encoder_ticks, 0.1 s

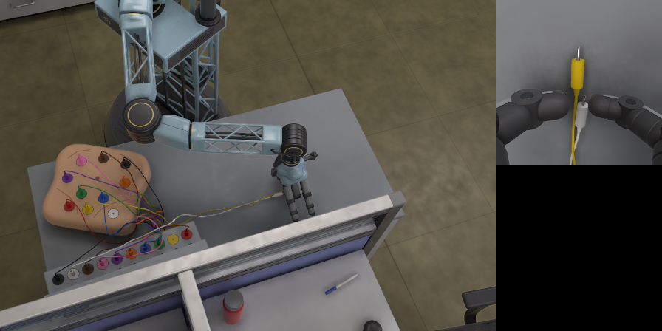R joints -43 101 93 88 -106 90 63, 134 767 24, 4 8 -100, 39 92 9, 16, tips 0 -21 158, 30 124 157, 0 19 160, -30 125 157. Torso joints 548. Base. Camera 952 1186 1811, -39 -28 -88, -67 74 6
1559,3202,3103,3046,841,3071,2766,16,0,-21,158,30,124,157,0,19,160,-30,125,157,548,0,0,2048

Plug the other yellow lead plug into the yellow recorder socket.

1548,3208,3098,3036,834,3064,2775,16,0,-21,158,30,125,157,0,19,160,-30,125,157,548,0,0,2048
